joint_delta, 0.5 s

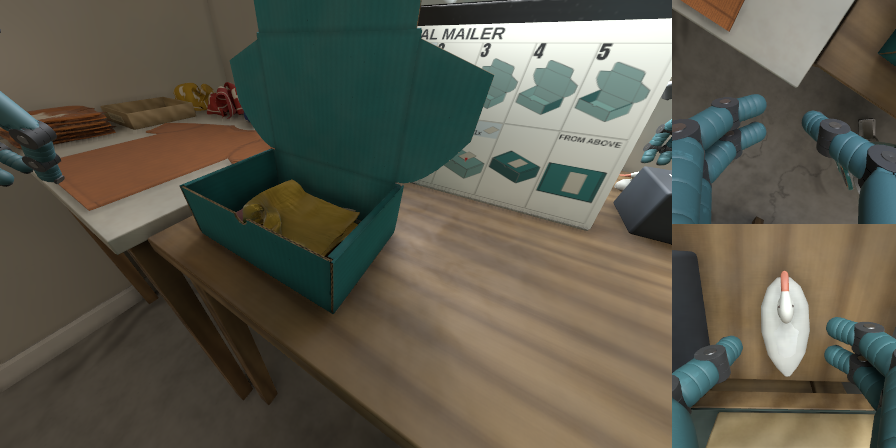R joints 56 76 -37 35 85 -81 8, 458 -699 63, 4 -2 -100, 78 -62 4, 61, tips 0 -40 146, 12 38 146, -12 38 147. L joints 110 77 -102 114 -93 63 -46, 487 258 135, 18 1 -98, -29 -96 -6, 26, tips 0 22 146, 12 -21 147, -12 -21 147. Torso joints 447. Base. Head -12 38. Camera 190 -18 240, 77 -16 -61, -21 -98 0

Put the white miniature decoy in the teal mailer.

R538443488394477522456501t500500500i500500500m500501500 L500500500499500500499501t500500500i500500500m500500500 B500500500
